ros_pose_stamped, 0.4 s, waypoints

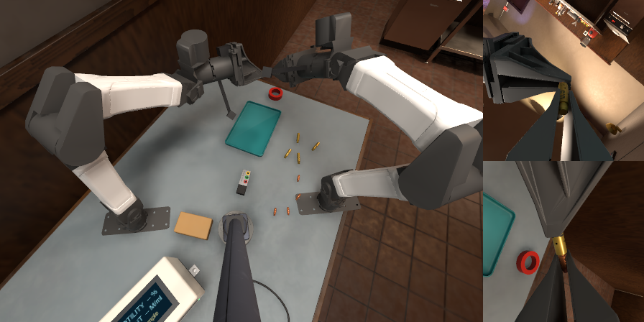R 402 -148 230, 75 35 -57, 55 17 82, 7. L 391 -111 229, 31 -95 -4, 86 30 -42, 9. Camera -96 -6 626, 47 -5 -88, -10 -99 0
right_pose: {position: {x: 0.4021, y: -0.1479, z: 0.2304}, orientation: {x: 0.504, y: 0.728, z: 0.403, w: 0.234}}
right_gripper: {position: 0.0067}
left_pose: {position: {x: 0.3915, y: -0.1108, z: 0.2285}, orientation: {x: 0.288, y: 0.661, z: -0.518, w: 0.460}}
left_gripper: {position: 0.0085}

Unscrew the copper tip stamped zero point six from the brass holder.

right_pose: {position: {x: 0.4022, y: -0.1495, z: 0.2308}, orientation: {x: 0.472, y: 0.684, z: 0.473, w: 0.293}}
right_gripper: {position: 0.0000}
left_pose: {position: {x: 0.3914, y: -0.1124, z: 0.2301}, orientation: {x: -0.010, y: 0.715, z: -0.671, w: 0.194}}
left_gripper: {position: 0.0000}
